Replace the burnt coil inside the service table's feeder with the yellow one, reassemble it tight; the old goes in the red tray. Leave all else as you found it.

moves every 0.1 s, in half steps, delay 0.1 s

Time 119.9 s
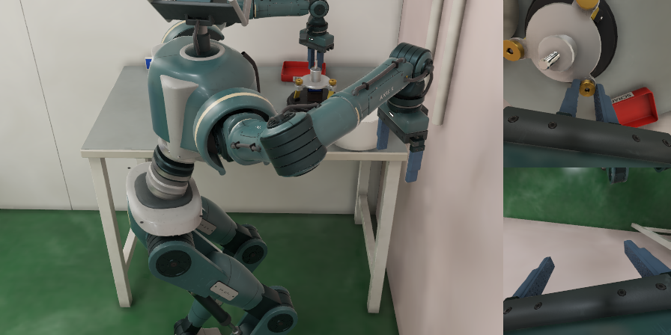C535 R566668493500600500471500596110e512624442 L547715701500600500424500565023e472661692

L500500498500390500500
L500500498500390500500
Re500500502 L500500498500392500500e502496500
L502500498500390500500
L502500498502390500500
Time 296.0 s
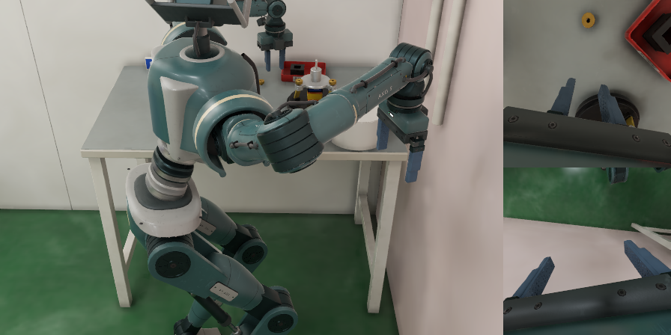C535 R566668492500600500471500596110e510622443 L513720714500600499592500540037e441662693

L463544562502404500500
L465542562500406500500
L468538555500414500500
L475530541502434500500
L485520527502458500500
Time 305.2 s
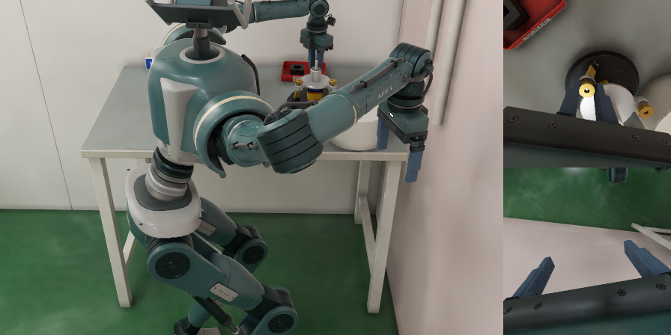C535 R566668493500600500471500596110e510623443 L547715701500600500561500421023e473665692

L500504500500450500500
L500504500500422500500
L500500500500402500500
L500500500500394500500
L500500500500392500500e500496500
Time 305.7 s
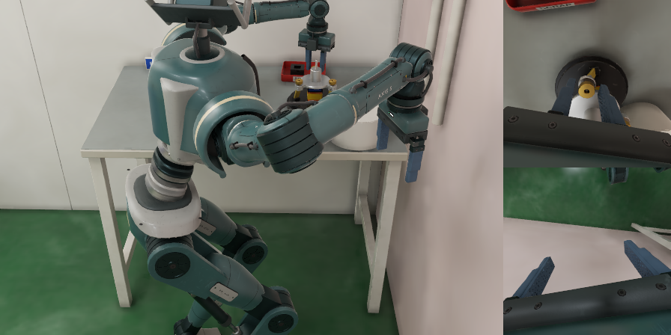C535 R566668493500600500471500596110e510623443 L547715701500600500593500464036e473666692

L500500500500392500500
L500500500502390500500
L500500500502392500500
L500500500500392498500
L500500500500390498500e496498501
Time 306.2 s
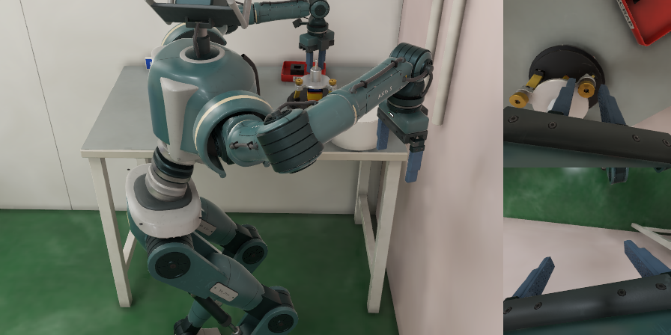C535 R566668493500600500471500596110e510622443 L547715701500600500578500562036e473666692

L500500500500390500500
L500498500500392500500
L500500500500392500500
L500500500500392500500
L500500500500390500500e500496500
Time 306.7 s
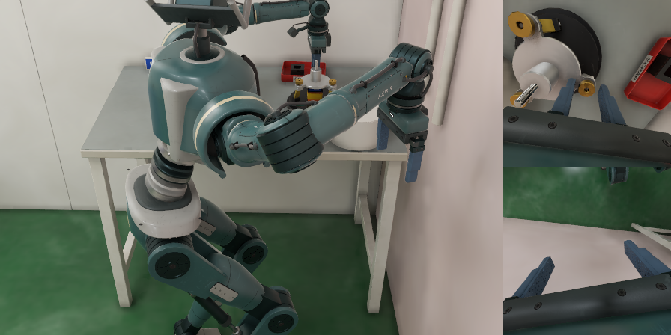C535 R566668493500600500471500596110e510623443 L547715701500600500486500599036e473667692

L500500500502390498500
L500500500502390498500
L500500500500390500500
L500500502500390500500
L500500500500390498500e496498501
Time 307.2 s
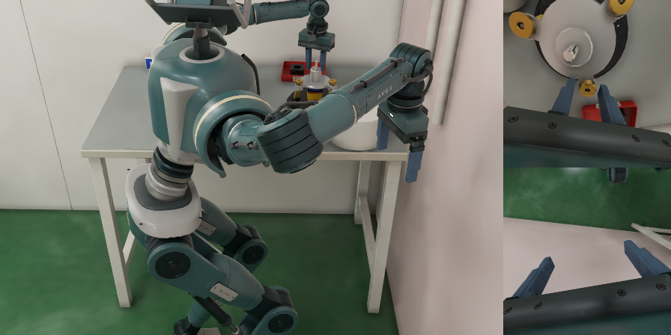C535 R566668493500600500471500596110e510622443 L547715701500600500407500538036e473667692

L500500500500390498500
L500498500500390500500
L500500500500404500478
L500500500500462500500
L500500500500526500500
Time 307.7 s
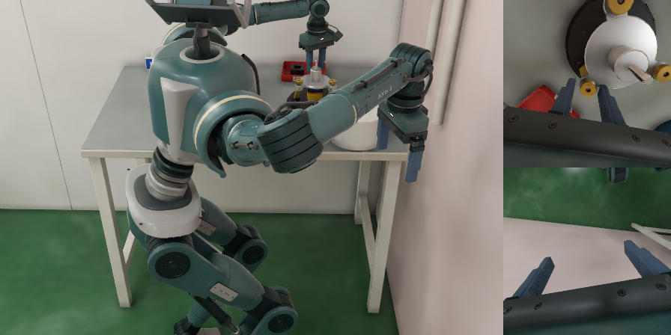C535 R566668493500600500471500596110e510622443 L547715701500600500419500442035e473668692

L500500500500572500500e496494501
L502500502500600500500
L502500502500610500500
L502500502500610500500
L502500502500610500500
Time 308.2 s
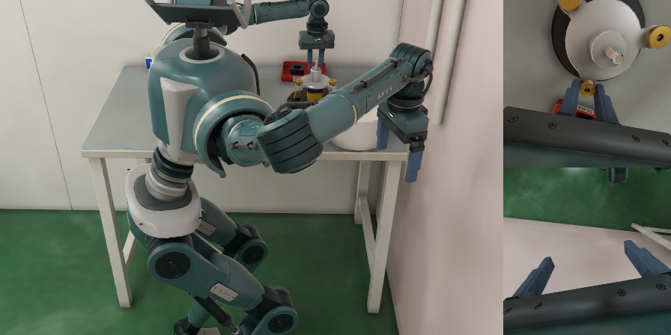C535 R566668492500600500471500596110e510622443 L547715701500600500400500503023e473667692

L502500502500612500500e498496500
L500500502500612500500
L500500502500610500500
L500500502500610502500
L500500502500610502500e500492500
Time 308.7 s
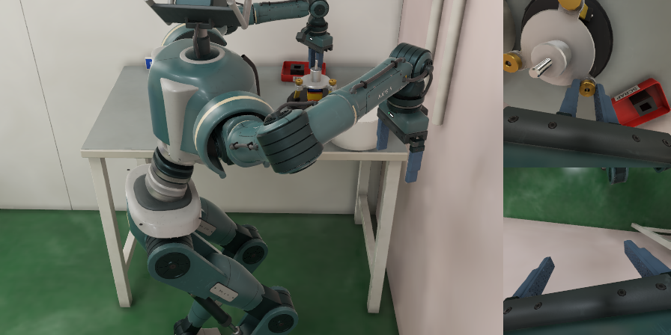C535 R566668492500600500471500596110e510623443 L547715701500600500452500588023e473667692

L500500502500610500500
L500500502500610500500
L500500502500610502500
L501500504500610502500
L501500504500612500500
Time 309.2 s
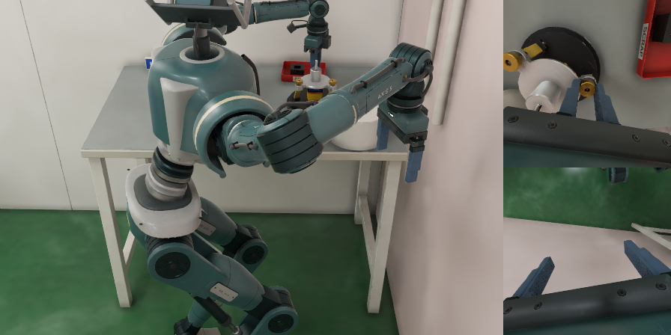C535 R566668492500600500471500596110e510622443 L547715701500600500552500586023e473666692

L501500504500610500500
L501502504500608500500e498496500
L501502504500610500500
L501502504500612502500
L501502504500610502500
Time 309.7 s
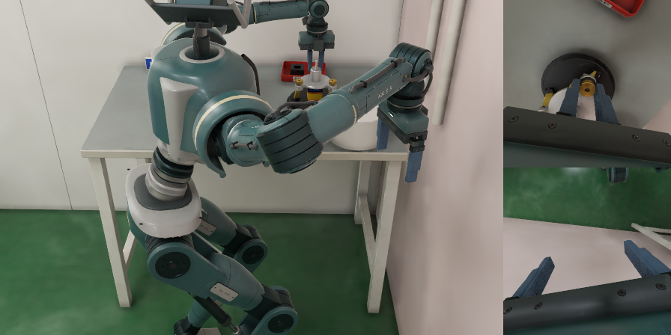C535 R566668492500600500471500596110e510622443 L547715701500600500600500498023e473666692

L503502504500610500500e498494500
L503502504500602500500
L503502504500564500500
hold
hold
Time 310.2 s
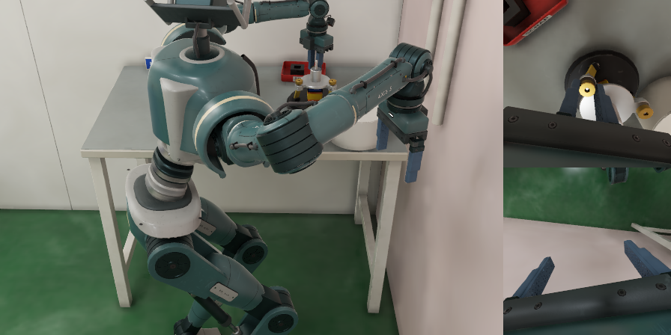C535 R566668492500600500471500596110e510623443 L547715701500600500561500421023e473665692

hold
L500502500500500500500
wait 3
L502500502502478500513
L503500504502450500500
L503500504502422498500
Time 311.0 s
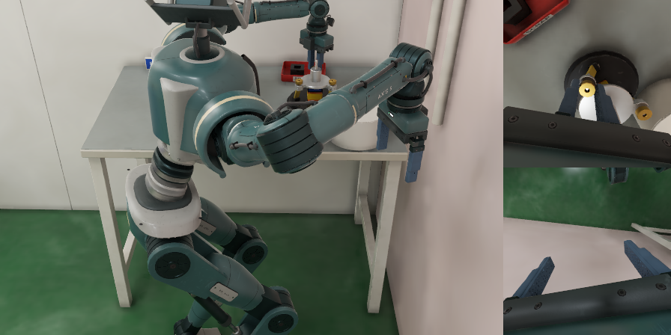C535 R566668493500600500471500596110e510623443 L547715701500600500569500428029e473666692

L500500500500402498500
L500500500500394500500
L500500500500390500500e500496500
L500500500500390500500
L500500500500390500500
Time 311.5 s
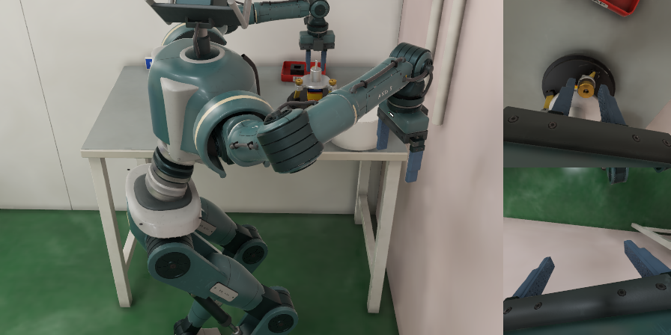C535 R566668493500600500471500596110e510622443 L547715701500600500599500515036e473666692

L500502500500392500500
L500500500502392500500
L500498500502390500500e498496500
L500500500500390500500
L500500500500390498500
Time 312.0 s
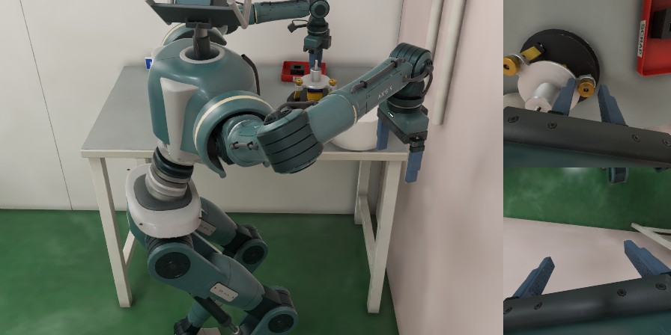C535 R566668493500600500471500596110e510623443 L547715701500600500537500593036e473666692

L500500498500390498500
L500498500500390500500
L500500500500392500500e500498500
L500500500500392500500
L500500500500390500500
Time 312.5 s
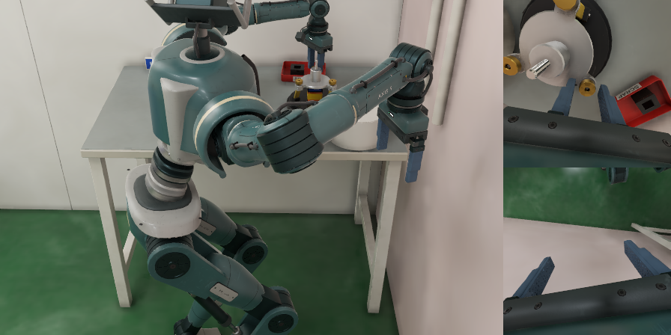C535 R566668493500600500471500596110e510623443 L547715701500600500439500579036e473667692

L500500500502390500500
L500500500502390500500
L500500500500390498500e496498501
L500500500500392498500
L500498500500392500500
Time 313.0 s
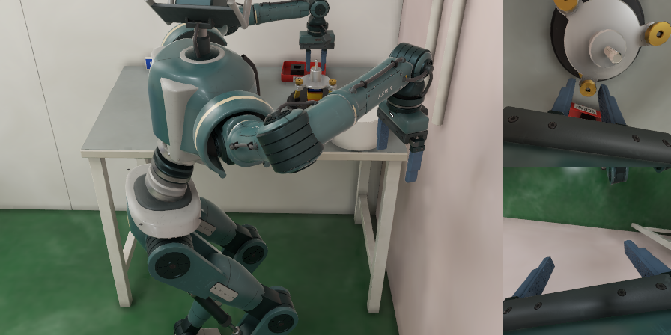C535 R566668493500600500471500596110e510623443 L547715701500600500401500487036e473667692

L500500500500402500478
L500500500502460500500
L500500500500526500500
L502500502500572498500e502492502
L502500502500600500500
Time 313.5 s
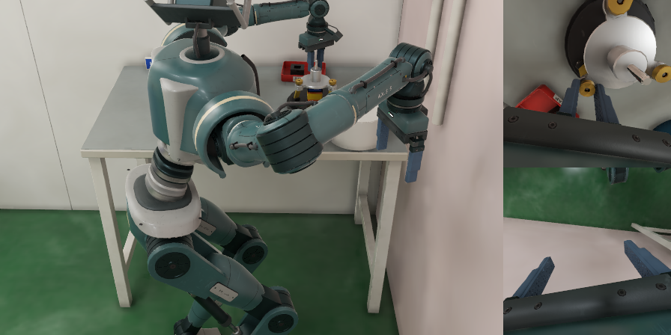C535 R566668492500600500471500596110e510623443 L547715701500600500411500454023e473668692

L502500502500610500500
L502500502500612500500
L502500502500610500500
L502500502500610500500
L502500502500612500500e500494500
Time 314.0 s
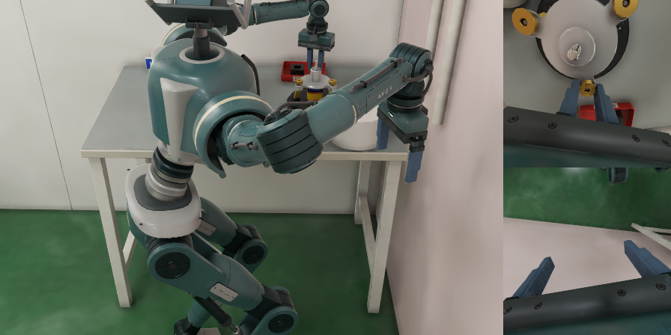C535 R566668492500600500471500596110e510623443 L547715701500600500414500552023e473667692

L502500502500612502500
L500500502500610502500
L500500502500610500500
L500500502500612500500
L500500502500612500500e502494502
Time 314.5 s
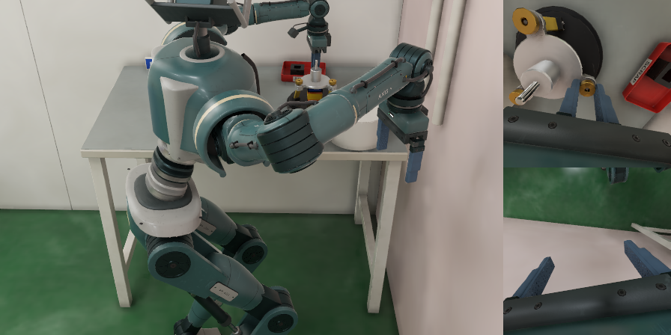C535 R566668492500600500471500596110e510622443 L547715701500600500502500600023e473667692

L500500502500610500500
L501500504500610500500
L501500504500610502500
L501500504500610502500
L501500504500610500500e500496500
